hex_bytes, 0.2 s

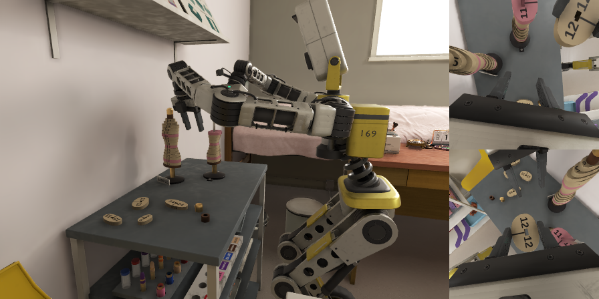R -8 105 1064, -39 84 -38, -70 1 72, 53. L -111 149 1007, 20 94 28, 81 0 -59, 53. Base. Camera 391, 0 23 97, 100 0 0

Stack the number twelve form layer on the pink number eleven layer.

8338E96A59048036868AB80080080080080080083E800800800
